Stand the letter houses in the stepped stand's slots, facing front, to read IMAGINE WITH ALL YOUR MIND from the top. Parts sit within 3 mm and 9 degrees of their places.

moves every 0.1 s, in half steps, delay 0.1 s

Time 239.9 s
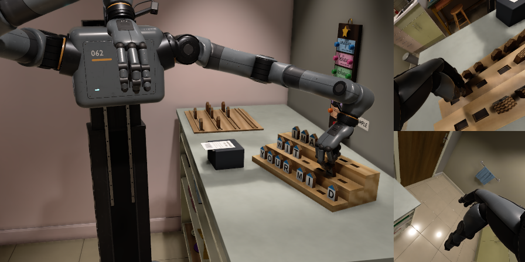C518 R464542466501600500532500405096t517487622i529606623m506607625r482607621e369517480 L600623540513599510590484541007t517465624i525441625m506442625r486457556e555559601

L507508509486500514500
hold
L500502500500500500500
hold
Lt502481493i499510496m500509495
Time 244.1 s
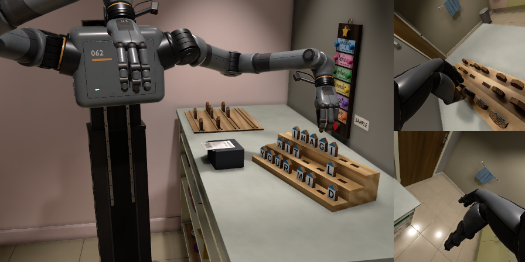C518 R464542466501600500532500405096t517487622i529606623m506607625r482607621e369517480 L602603573500600500498500600021t516472624i525434625m506435625r487460567e530559644

hold
B499500502
B495500511
L500498500 B489500525
R500498504 L500498504 B482499542
R503496510 L500500511 B477499554
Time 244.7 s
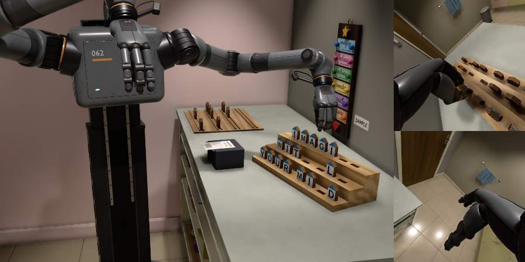C518 R468543469501600501536500407096t517487622i529606623m506607625r482607621e374517480 L602603583500600500493500600021t516472624i525434625m506435625r487460567e525559655

B472498564
L500500506 B469498569
L497498501500498500500e499492504 B467498574
B467498573
R498500499 L498498499500500500500 B467498572
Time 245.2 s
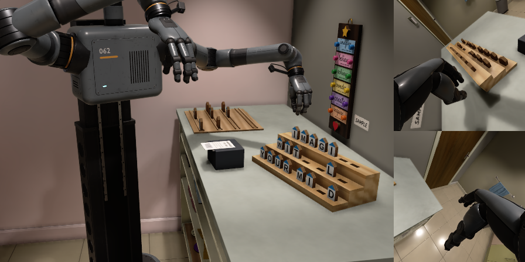C518 R490542499500600500558500419096t517487622i529606623m506607625r482607621e397517485 L591603642500600500468500595021t516472624i525434625m506435625r487460567e497558693

B470498567
B474498558
R499500497 B479499546
L500498494 B484499532
R499502491 L501498492 B491499518
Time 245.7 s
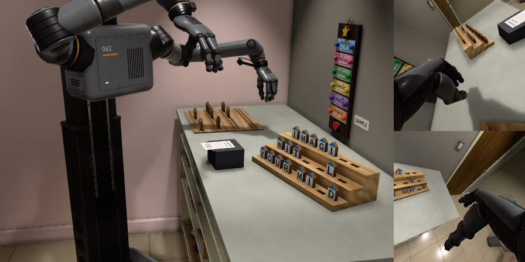C518 R501542528500600500574500433096t517487622i529606623m506607625r482607621e413517493 L569603690500600500448500586021t516472624i525434625m506435625r487460567e469558717

L503498493
R500502494 L505500493
hold
hold
hold
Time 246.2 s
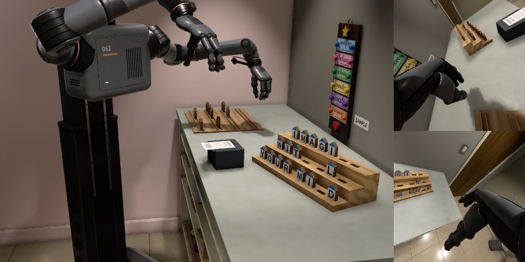C518 R502542530500600500576500435096t517487622i529606623m506607625r482607621e413517493 L567603692500600500447500585021t516472624i525434625m506435625r487460567e468558717

hold
R500500500
hold
hold
hold
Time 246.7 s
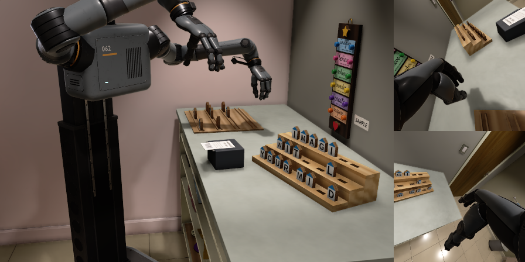C518 R502542530500600500576500435096t517487622i529606623m506607625r482607621e413517493 L567603693500600500447500585021t516472624i525434625m506435625r487460567e468558718

L490502515500494500500
L478506534500488500500
L466510553500482500500e455522500
L458514569500476500500e445534493
L451518582500470500500e439544487
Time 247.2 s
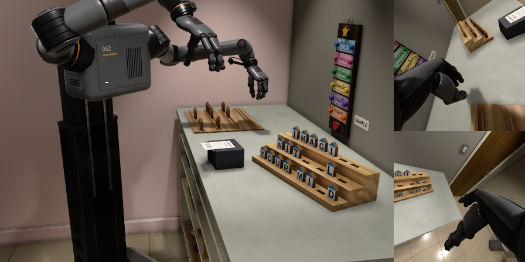C518 R502542530500600500576500435096t517487622i529606623m506607625r482607621e413517493 L561604701500600500438500579021t516472624i525434625m506435625r487460567e459563717

L446520588500468500500e437542484
L443520591500466500500e442532484
L442518593500466500500e450534479
L442520593499468502500e457528479
L443522591499468502500
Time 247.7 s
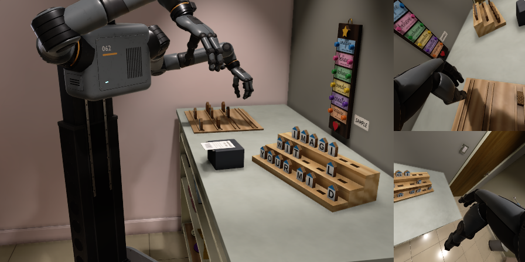C518 R502542530500600500576500435096t517487622i529606623m506607625r482607621e413517493 L547610725500600499417501556021t516472624i525434625m506435625r487460567e444572712

L445520592502466501500
L444520594502466501500e475522482
L442520593502468501500e484526481
L443520591500468500500
L445518592500466500500
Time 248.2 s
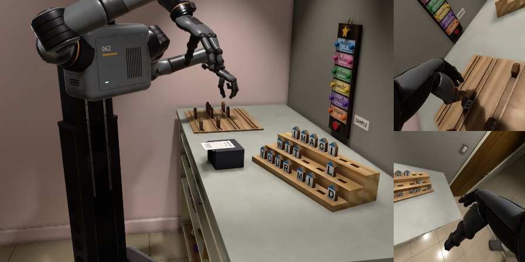C518 R502542530500600500576500435096t517487622i529606623m506607625r482607621e413517493 L531615750500600500404500529021t516472624i525434625m506435625r487460567e437576708

L445520592502466501500
L445520592502466501500
L445518592500468500500
L451518582500472500500
L458514569502476501500
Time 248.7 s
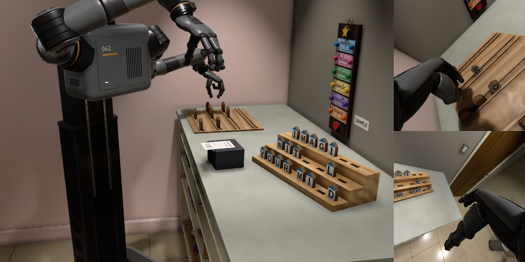C518 R502542530501600500576500435096t517487622i529606623m506607625r482607621e413517493 L516620775500600499400500498021t516472624i525434625m506435625r487460567e437574709

L467510552502480501500
L478506534502486501500
L489504517
hold
L502500501
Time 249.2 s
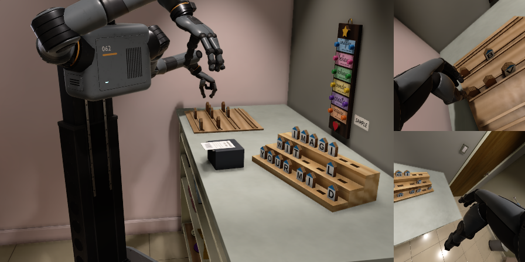C518 R502542530500600500576500435096t517487622i529606623m506607625r482607621e413517493 L510623785500600500401500486021t516472624i525434625m506435625r487460567e438573710

hold
L500500500
hold
hold
L501516492500496500500
L501536486
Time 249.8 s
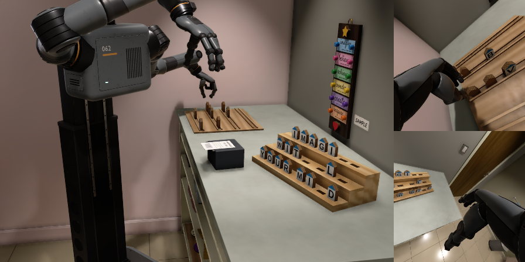C518 R502542530500600500576500435096t517487622i529606623m506607625r482607621e413517493 L510624785500600500401500485021t516472624i525434625m506435625r487460567e437574710

L502544484500496500500
L501542487t500496500i500505500m500504500
L501532492500498500500t500494500i499507500m500506500
L499522497i499507500m500506500
Lt500494499i499507499m500506499
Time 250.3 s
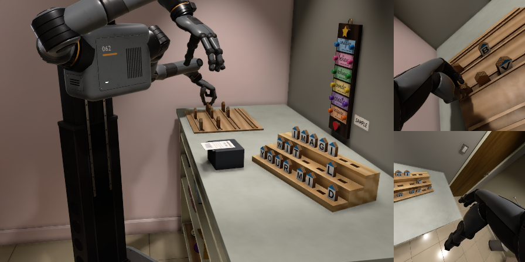C518 R502542530500600500576500435096t517487622i529606623m506607625r482607621e413517493 L510633782499600500402499482011t516467624i525440625m506440625r487460567e437578707

Lt500499499i499507499m500506499
Lt501494499i500504499m500503499
L500502500t502484495i499508497m500506497r500500498
Lt504474490i499511495m500509495r500500497
L500498500t504472489i499513495m500511494
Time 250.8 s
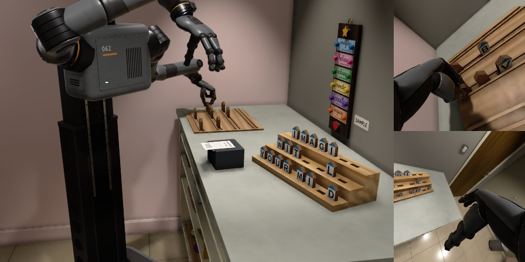C518 R502542530500600500576500435096t517487622i529606623m506607625r482607621e413517493 L510634782500600500402500482007t516466623i524443625m506442625r487460565e437578707

L500482500i499514494m500512494r500500497
L501464498r500500497
L504442491501508498500
L508426480500518500500r500500497
L520420460500526500500
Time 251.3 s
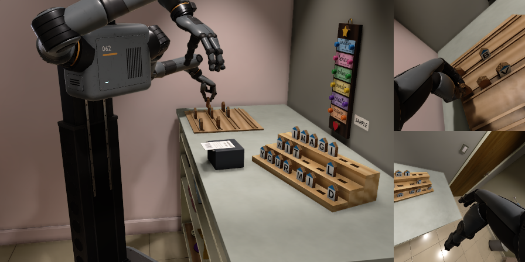C518 R502542530500600500576500435096t517487622i529606623m506607625r482607621e413517493 L511622780500600500401500489007t516466623i524442625m506442625r487460561e435575708

L529424443500530500500e501498503
L536434430500532500500r500499498e507508498
L541446422500534500500e506504500
L544456414498534499500
L543462412497532501500r500499498
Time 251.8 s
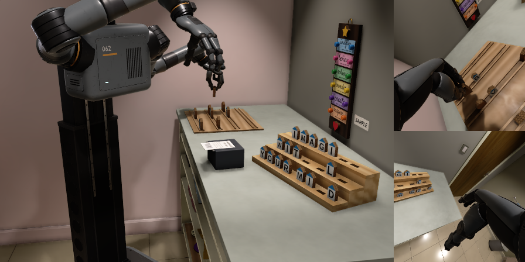C518 R502542530500600500576500435096t517487622i529606623m506607625r482607621e413517493 L521606761500600501402500518007t516466623i524442625m506442625r487459558e435575709

L546468410497532501500
L548474409498532499500
L548478409500534500500
L546482409500534500500
L546484409498532499500
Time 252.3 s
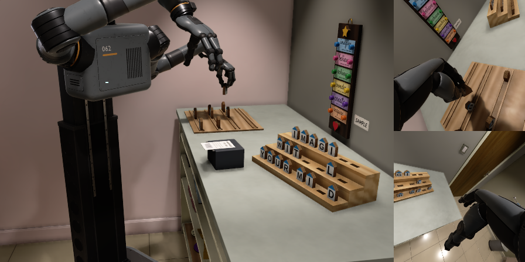C518 R502542530500600500576500435096t517487622i529606623m506607625r482607621e413517493 L533599737500600501412499547007t516466623i524442625m506442625r487458556e439575710

L548486405498532499500
L547488407500532500500
L547490407500532500500
L547494407498532499500
L548496409498532499500
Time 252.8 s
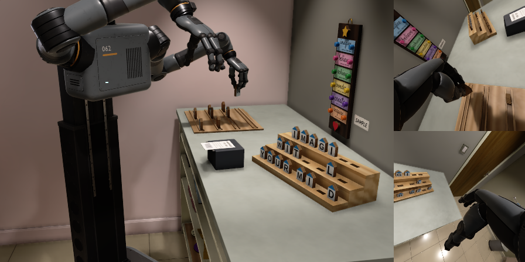C518 R502542530500600500576500435096t517487622i529606623m506607625r482607621e413517493 L546596712500600500430500571007t516466623i524442625m506442625r487458556e450575711

L542496420500528500500
L536498430500524500500
L524498449498518499500
L515498467498512499500
L508500484
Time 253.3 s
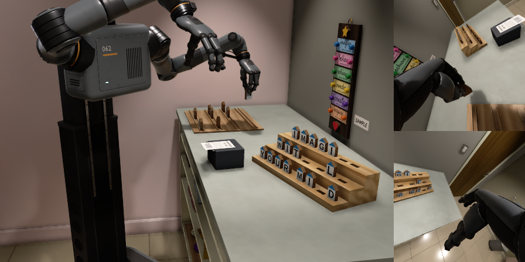C518 R502542530500600500576500435096t517487622i529606623m506607625r482607621e413517493 L555595695500600500446500584007t516466623i524442625m506442625r487458556e461575712

hold
hold
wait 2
B500500499
B503500492
B509500480
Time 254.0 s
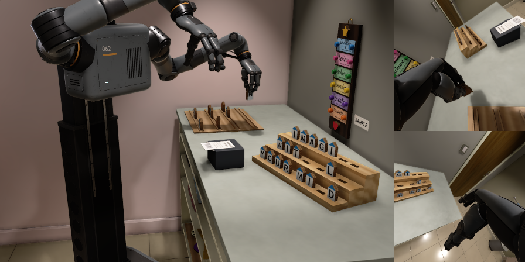C518 R502542530500600500576500435096t517487622i529606623m506607625r482607621e412517493 L556596694500600500446500584007t516466623i524443625m506442625r487458556e462575711

L501498496 B515500466
R502504490 L504498491 B521499457
L504500491502502501500 B526499449
L500500494 B529499443
R499500497 B531499439
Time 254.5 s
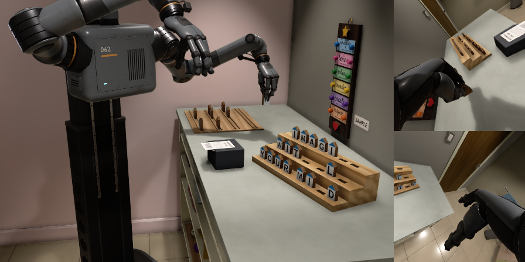C518 R492542507500600500563500422096t517487622i529606623m506607625r482607621e396517486 L575596659500600500462500593007t516466623i524442625m506442625r487458556e488575689

B532499434
L498498499 B532499433
B531499435
B528499440
B523499449
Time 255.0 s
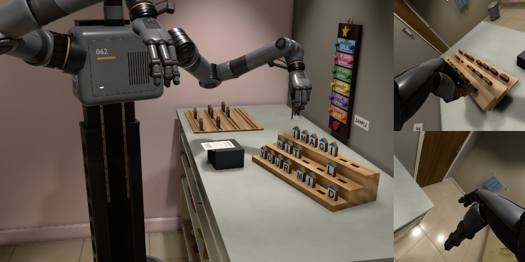C518 R472542475501600500541500409096t517487622i529606623m506607625r482607621e374517481 L591596601500600500487500599007t516466623i524442625m506442625r487458556e516575654

B518500460
R499496508 L499498508 B513500472
L501500509 B507500485
R504498506 L502500507
hold
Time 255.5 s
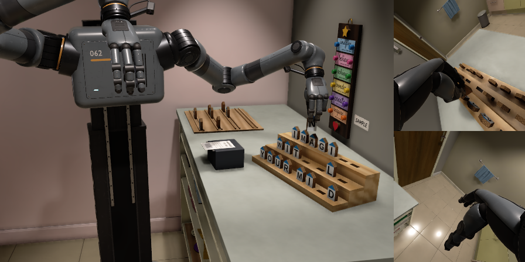C518 R461542463501600500530500405096t517487622i529606623m506607625r482607621e367517480 L594596575500600500499500600007t516466623i524442625m506442625r487458556e523575640

hold
hold
hold
hold
hold
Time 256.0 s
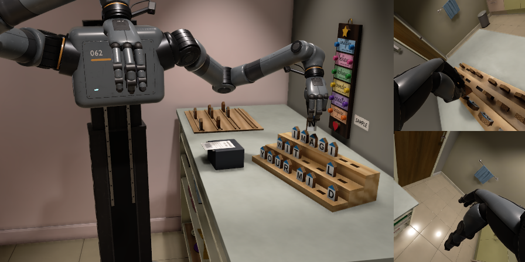C518 R462542464501600500530500405096t517487622i529606623m506607625r482607621e367517480 L594595576500600500499500600007t516466623i524442625m506442625r487458556e523575640

L499500502500498500500
hold
hold
L497504480500512500500
L495510457500526500500
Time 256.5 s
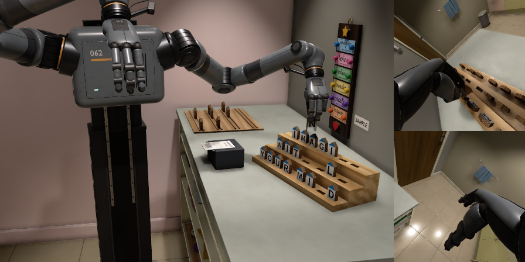C518 R461542464501600500530500405096t517487622i529606623m506607625r482607621e367517480 L594596575500600500499500600007t516466623i524443625m506442625r487458556e524575639

L496518434500542500500
L493526418500554500500
L491532402500564500500
L490540393501570498500
L489546391503572497500
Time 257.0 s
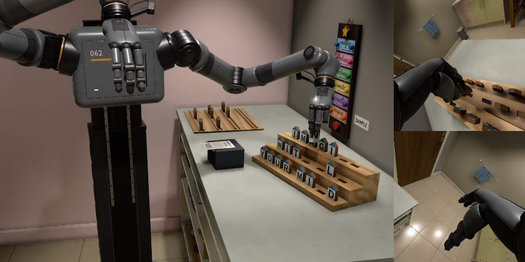C518 R461542464501600500530500405096t517487622i529606623m506607625r482607621e367517480 L592602555500600500545500589007t516466623i524442625m506442625r487458556e539572624

L489550397508570497500
L490552410511562494500
L492552428512554492500
L493544452509540493500
L494532472505528493500
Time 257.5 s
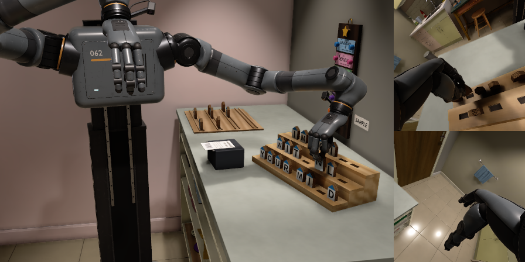C518 R461542464501600500530500405096t517487622i529606623m506607625r482607621e367517480 L590616531506600508586491550007t516466623i524442625m506442625r487458556e551568599

L496518488501516496500
L500508496501506498500
hold
hold
hold
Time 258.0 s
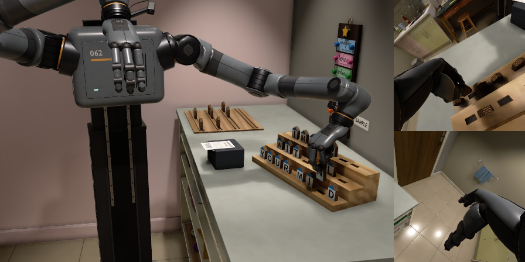C518 R462542464501600500530500405096t517487622i529606623m506607625r482607621e367517480 L590620529509599509590488541007t516466623i524442625m506442625r487458556e551569596

hold
hold
L499528502510500491500
L499554502520502482500
L495552496523502479500
L491534490521502478500
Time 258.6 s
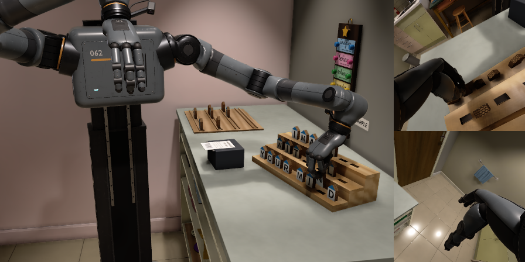C518 R462542464501600500530500405096t517487622i529606623m506607625r482607621e367517480 L590628529519596520589474538007t516466623i524442625m506442625r487458556e551570594

L491520486512502485500
L491512486
L494506489497500501500
L500506496492500503500
L504504506482498512500
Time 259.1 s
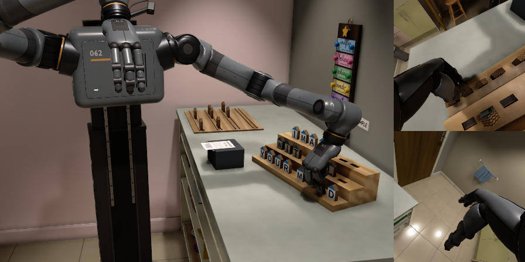C518 R461542464501600500530500405096t517487622i529606623m506607625r482607621e367517480 L588631526524594523588468536007t516465623i524442625m506442625r487458556e551572592

L509504514475498520500
L512506518472498521500
L511508515477498521500
L507506509486500514500
L503502503
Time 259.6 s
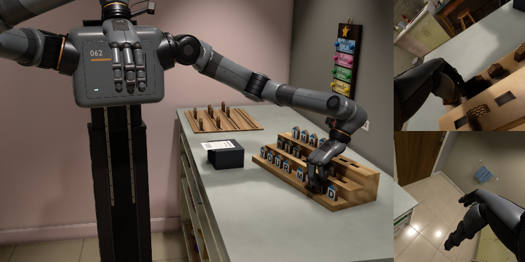C518 R462542464501600500530500405096t517487622i529606623m506607625r482607621e367517480 L590633529508600504590491542007t516465623i524442625m506442625r487458556e549573596

hold
hold
Lt502480493i499511496m500509496r500499500
Lt501493498i500504499m500503499r500499500
Lt500501500i500499500m500499500r500501500
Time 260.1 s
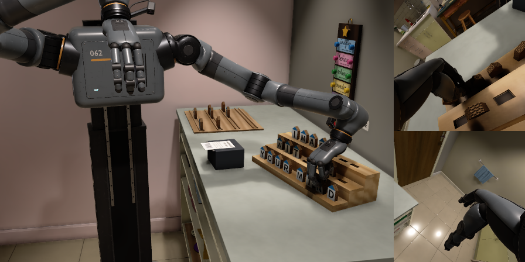C518 R461542464501600500530500405096t517487622i529606623m506607625r482607621e367517480 L590633529508600504591491542009t516467624i525441625m506441625r486457556e549573596

Lt500501500i500499500m500499500r500501500
Lt500502500i500498500m500498500
Lt500502500i500498500m500498500
Lt500504500i501495500m500495500r500500502
Lr500501505
Lt501502500r500500506
Lt501500500r500501506
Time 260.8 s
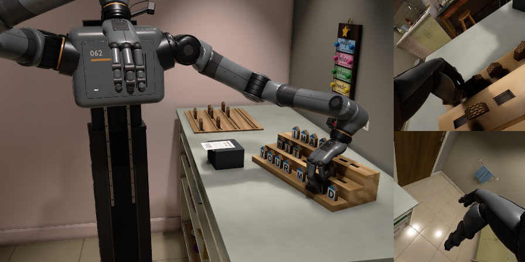C518 R461542464501600500530500405096t517487622i529606623m506607625r482607621e367517480 L590633529508600504590491542019t516471624i525436625m506436625r487459560e549573596

Lm500500499r500501505
Lr500501504
L498498499
hold
L498494499
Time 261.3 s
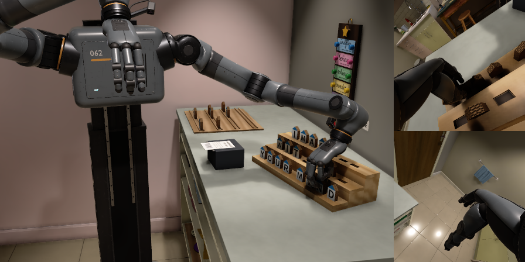C518 R462542464501600500530500405096t517487622i529606623m506607625r482607621e367517480 L590633529508600504590491542019t517471624i525435625m506436624r487460566e549573596

L500484500499500502500
L500474500499500504500
L502460501495500509500
L504448506493496512500t500501500i500499499m500499500
L508436529495480509500
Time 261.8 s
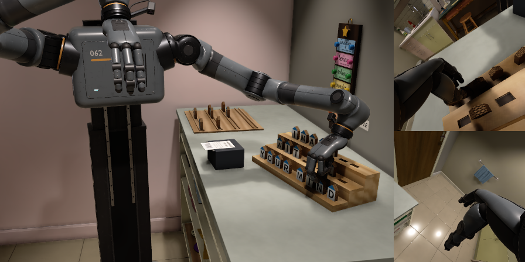C518 R461542464501600500530500405096t517487622i529606623m506607625r482607621e367517480 L590626529503600501591497542019t517471624i525435625m506436624r487460566e550571596

L513430554499460504500
L519432583499446502500
L525440602499440502500
L528448614499438502500
L530456617500438500500
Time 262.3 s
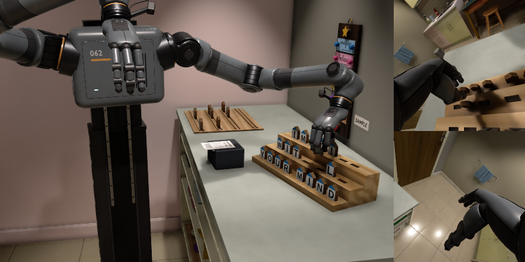C518 R461542464501600500530500405096t517487622i529606623m506607625r482607621e367517480 L595609548500600500565500576021t517472624i525434624m506435624r487460566e544568621

L531468619502438501500
L531476619502440501500
L528486610500446500500
L523496590500454500500e457500543
L517504567502466501500
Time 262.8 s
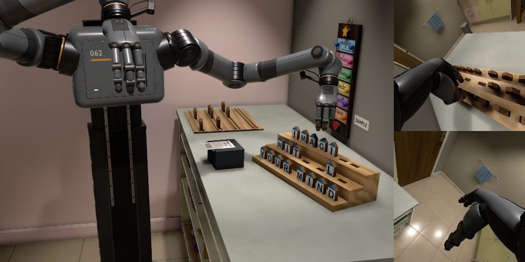C518 R461542464501600500530500405096t517487622i529606623m506607625r482607621e367517480 L603602579500600499516501599021t517472624i525434624m506435624r487460566e530569638

L511506543502478501500
L505504521
hold
L500500500500500500500
hold
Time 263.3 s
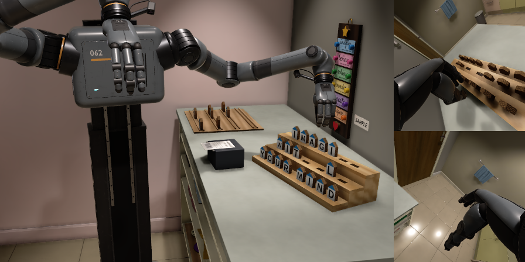C518 R461542464501600500530500405096t517487622i529606623m506607625r482607621e367517480 L605602587500600500502500600021t517472624i525434624m506435624r487460566e527569640

B500500501
B497500507
B492500518
B486500533
R502496507 L499500508 B481499546
R503496510 B476499557
